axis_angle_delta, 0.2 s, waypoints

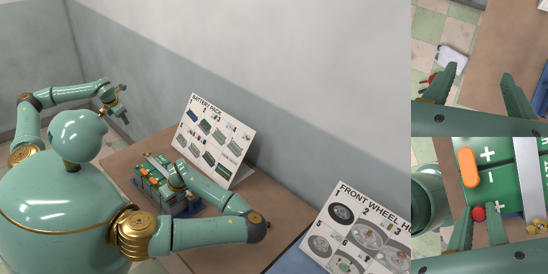R 373 -124 896, 7 29 -95, 97 -26 0, 18. L 563 316 990, 34 5 -94, -17 -98 -12, 60. Base. Camera -185 -624 1800, 66 42 -62, 55 -84 2

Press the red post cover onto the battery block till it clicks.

right position: -0.1 0.0 -0.2; rotation: -0.14 -0.67 -0.73 0.7; gripper: 3.2
left position: 0.0 0.0 0.0
base: 0.0 0.0 0.0
